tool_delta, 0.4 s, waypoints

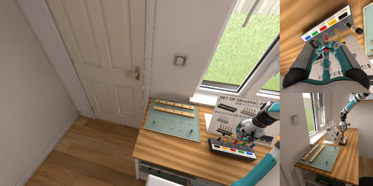R 612 684 346, 0 100 0, 14 0 99, 9, tips 0 -11 147, 11 -3 147, 7 10 147, -8 11 146, -12 -4 147. Base. Camera 845, 0 68 73, 100 0 0

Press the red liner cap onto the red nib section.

R500500516500500500491t500511493i483504489m491487491r508487491l517506489 B500500500
